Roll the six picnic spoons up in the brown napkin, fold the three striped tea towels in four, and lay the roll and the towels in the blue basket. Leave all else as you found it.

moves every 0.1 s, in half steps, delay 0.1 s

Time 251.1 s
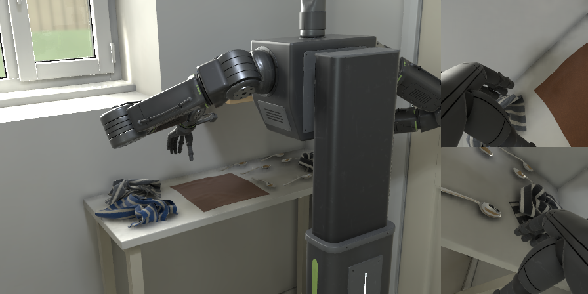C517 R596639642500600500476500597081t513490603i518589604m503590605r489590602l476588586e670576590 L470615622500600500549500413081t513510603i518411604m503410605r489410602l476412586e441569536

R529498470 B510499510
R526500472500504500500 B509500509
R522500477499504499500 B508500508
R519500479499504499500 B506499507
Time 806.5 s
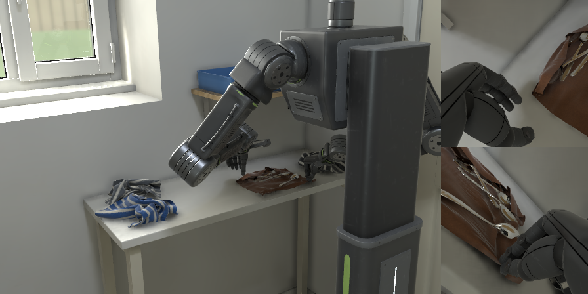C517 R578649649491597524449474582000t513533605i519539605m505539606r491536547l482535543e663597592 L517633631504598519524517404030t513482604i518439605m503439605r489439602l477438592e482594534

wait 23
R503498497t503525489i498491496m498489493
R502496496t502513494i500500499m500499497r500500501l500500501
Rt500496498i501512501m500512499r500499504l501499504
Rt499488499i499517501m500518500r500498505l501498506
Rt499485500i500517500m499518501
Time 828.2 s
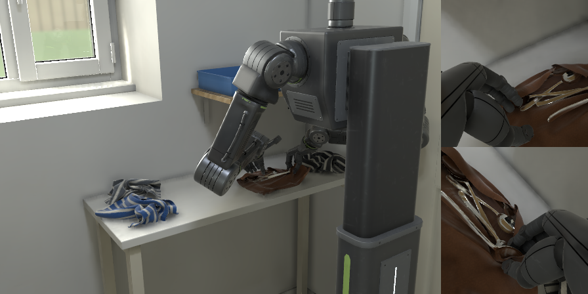C517 R566646660495600505441493580000t514536602i519549605m505548604r491536547l482535543e653599613 L534638643535589530547511412026t513480604i518442605m503441605r489441602l477439592e498603540

L532526519505492485500
L526526516e528508515
L522526512e521504516
R499498499 L518524510
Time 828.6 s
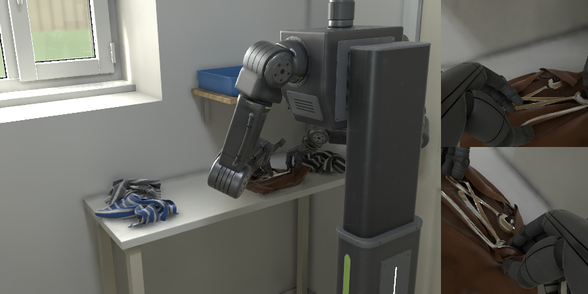C517 R566646660495600505441493580000t514536602i519549605m505548604r491536547l482535543e653599613 L541643647543583535553508415026t513480604i518442605m503441605r489441602l477439592e506606542

L511516506
hold
hold
hold
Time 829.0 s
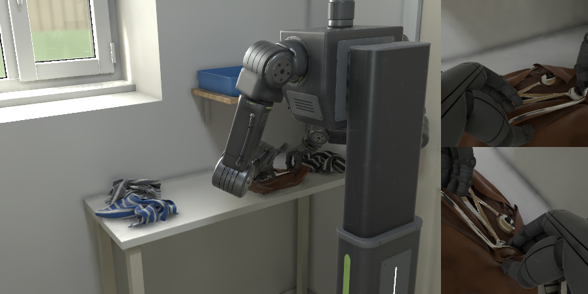C517 R566646661495600505441493580000t514536602i519549605m505548604r491536547l482535543e653599613 L543646649543583535553509415026t513480604i518442605m503441605r489441602l477439592e508607543

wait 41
Lt500499500i500501500m500501500r500502500l500501500
Lt500496500i500505500m500504500r500505500l500505500
Lm500504500
Lt500496500i500505500m500504500r500505500l500505500
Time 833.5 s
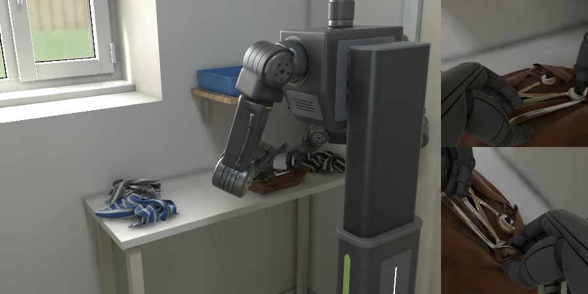C517 R566646661495600505441493580000t514536602i519549605m505548604r491536547l482535543e653599613 L543646649543583535553509415021t513478604i518445605m503443605r489444602l477442592e508607543

Lt500497500i500505500m500504500r500505500l500506500
Lt500497500i500505500m500504500r500505500l500506500
Lt500497500i500505500m500504500r500505500l500506500
Lt500496500i500505500m500505500r500505500l500506500
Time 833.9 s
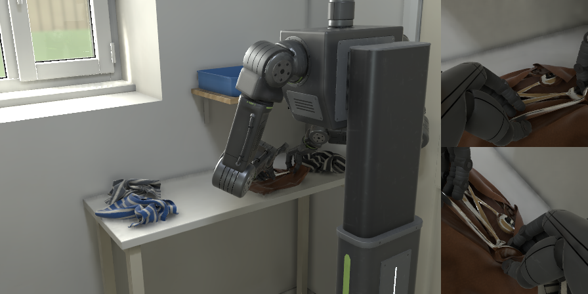C517 R566646661495600505441493580000t514536602i519549605m505548604r491536547l482535543e653599613 L543646649543583535553509415012t513474604i518451605m503448605r489450602l477449592e508607543

Lt500496500i500505500m500505500r500505500l500506500
Lt499496500i500506500m500505500r500505500
Lt499496500m500505500r500504500
Ri499491497 Lt500496500m500505500
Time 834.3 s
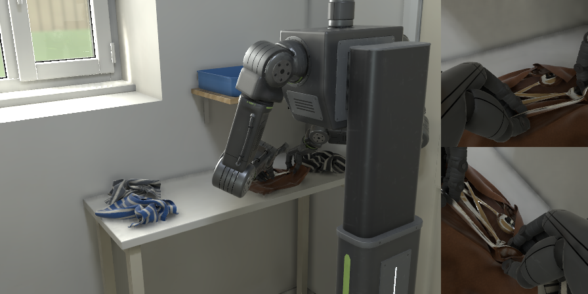C517 R566646661495600505441493580000t514536602i519549605m505548604r491536547l482535543e653599613 L543646649543583535553509415002t513470604i518456606m503454605r489456602l476455592e508607543

Lt501496499i500504499m500500499r500505500l500504500
Lt501489496i499507497m500500499
Rm500493497 Lt502483493i499510496m501502498
hold
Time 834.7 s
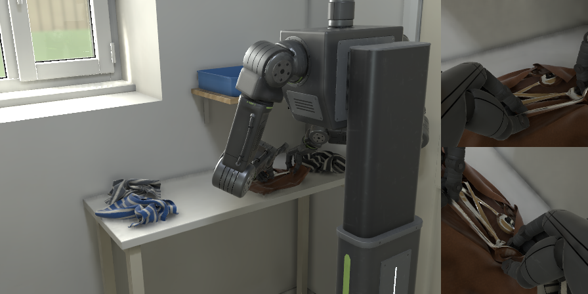C517 R566646661495600505441493580000t514536602i520549605m505548604r491536547l482535543e653599613 L543646649543583535553509415000t513468604i518457606m503456604r489461602l476459592e508607543

Li499513495m500504499l501501499
Rm500493497
Lm500504498
Rm499493497 Lt501485494
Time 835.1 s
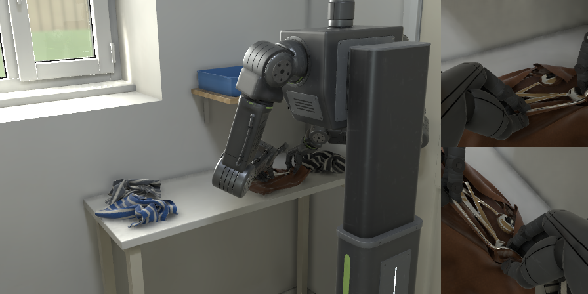C517 R566646661495600505441493581000t514535602i520548605m506547605r491536547l482535543e653599613 L543646649543583535553509416000t514467604i523458605m503458604r489462602l477460591e508607543

hold
Rt500507498i499494498m499495498
Rt500506498
R500498497501500499500t500503499i499497499m500499499r500500501l500499501
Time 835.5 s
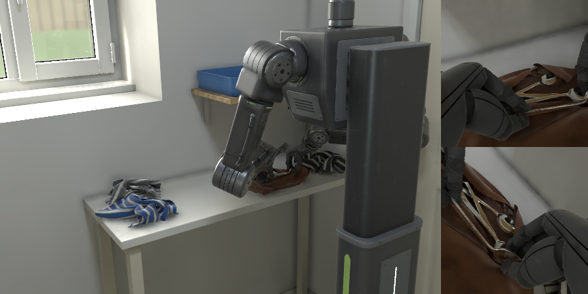C517 R566646661495600505441493580000t514534603i520548605m505546605r491536547l482535543e653599613 L543646649543583535553509416000t514467604i523459605m504458604r489462602l477460591e508607543

Rt499494501i500505500m501506500l501498502
R500498497500502497500t499487501i501510500m501512500r500497505l501497505 Lt502484493i494511495
Rt499485502i500511501m501512501r500498506l501499505
Rt499487501m500508501r500499505l500500504
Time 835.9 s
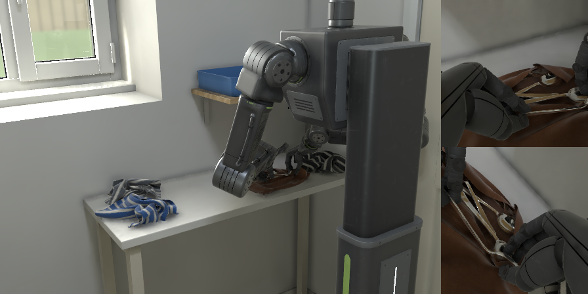C517 R566646660496600506441493581016t513526604i520554605m505554605r492534551l482533546e652599613 L543646649543583535553509416000t513467604i521459605m504458604r489462602l477460591e508607543

Rt499491500i500503500r500500503
Rl500500502
Rt500501500r500500502 Lt503490496i497511495m500502499
Rt500503500r500500501 Lt504491497i497510496
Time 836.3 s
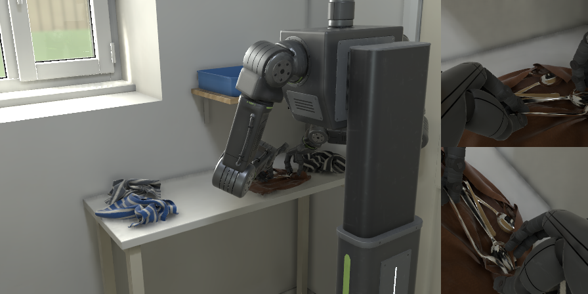C517 R566646660496600505442493581032t512515604i520559605m505559605r492534555l482533550e652599613 L543646649543583535553509415000t512466603i520458605m504458604r489462602l477460591e508607543

Rt500504500
Rt500503500
hold
hold
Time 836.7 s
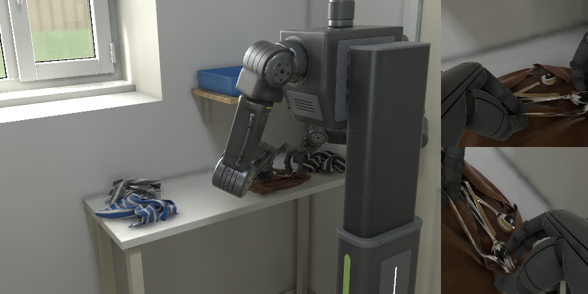C517 R566646660496600505442493581028t513518605i520559605m505559605r492534555l482533550e652599613 L543646649543583535553509415000t513467604i519459605m503458604r489462602l477460591e508607543

hold
hold
R500496497 L490498493
R501492499 L482496487
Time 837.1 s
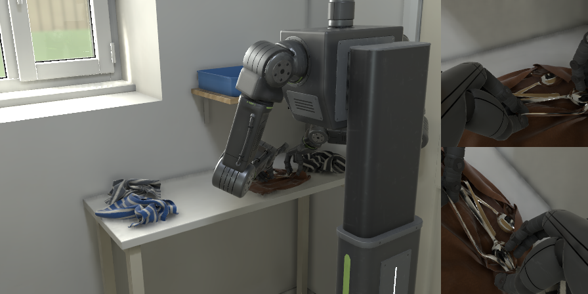C517 R566646660496600505442493581028t513519605i520559605m505559605r492534555l482533550e652599613 L543646649543583535553509415000t513467604i519459605m503458604r489462602l477460591e508607543

R501488499501498501500 L472494482
R500486500 L471494481
R501488499 L471494481
R501488499 L472494482
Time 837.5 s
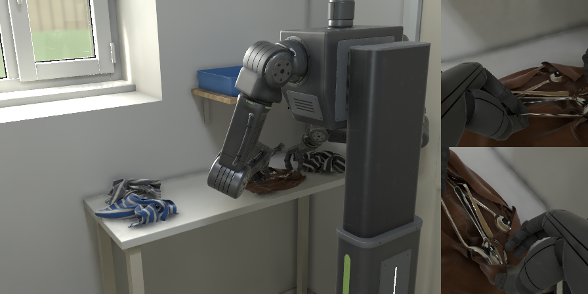C517 R566645661496600506441493581028t513519605i520559605m505559605r492534555l482533550e653599613 L539645646543583535553509415000t513467604i519459605m503458604r489462602l477460591e505606541

R501488499 L471494484
R501488499 L474494484499500501500
R500490500 L481494488
L490496493
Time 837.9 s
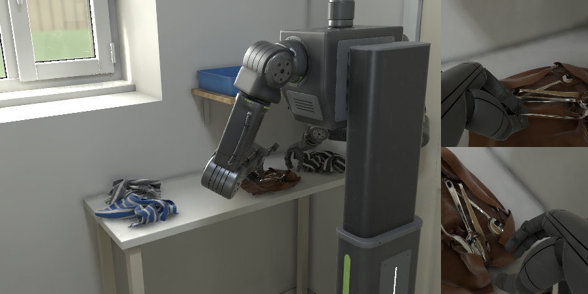C517 R566643661496600506441493580028t513519605i520559605m505559605r492534555l482533550e653598613 L534644644542584535553509415000t513467604i519459605m503458604r489462602l477460591e502605538

hold
hold
hold
Lt505489496i498508496
